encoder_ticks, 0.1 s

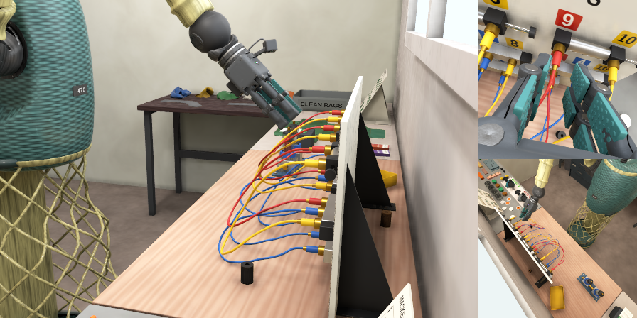R joints 148 5 11 115 35 15 -39, 832 -149 346, 71 5 -70, 7 -100 0, 26. Torso joints 711. Camera 1089 -1113 527, -34 90 -27, 94 35 0
3730,2101,2168,3352,2446,2215,1603,26,711

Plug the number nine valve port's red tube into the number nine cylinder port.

3788,2107,2166,3419,2445,2219,1610,66,711
